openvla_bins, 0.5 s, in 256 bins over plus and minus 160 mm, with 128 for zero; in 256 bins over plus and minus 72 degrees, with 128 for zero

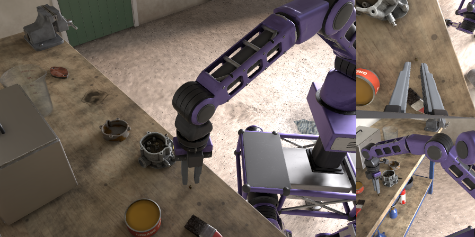R 31 148 723, 0 73 69, 99 -10 11, 18. Camera 1548, 0 -73 -68

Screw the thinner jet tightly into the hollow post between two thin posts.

129 141 142 128 128 128 56
